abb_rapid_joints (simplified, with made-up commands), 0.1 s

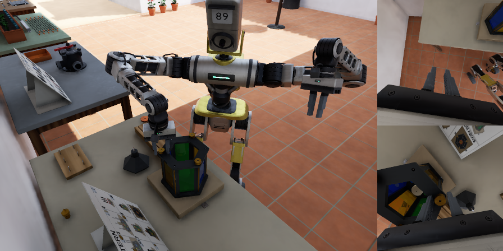R joints 116 39 -114 98 -71 80 31, 459 -176 219, 0 0 -100, 38 -92 0, 34. L joints 137 80 -93 121 -75 106 -3, 347 340 388, 39 0 -92, -65 -71 -27, 20. Torso joints 356. Base. Camera 1101 81 873, -77 -18 -62, -22 98 -1
T_ROB_R: MoveAbsJ [115.9,38.5,-114.2,97.8,-71.2,80.4,30.9], v10, fine, tool0;
T_ROB_R: g_MoveTo 34.3;
T_ROB_L: MoveAbsJ [136.6,80.3,-92.6,120.8,-75.4,105.6,-2.7], v10, fine, tool0;
T_ROB_L: g_MoveTo 20.4;
Set_torso [356.0];
Set_base [0.0,0.0,0.0];

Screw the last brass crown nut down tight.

T_ROB_R: MoveAbsJ [113.9,39.3,-111.5,97.9,-72.8,81.8,2.9], v150, fine, tool0;
Set_base [-0.1,0.0,0.0];
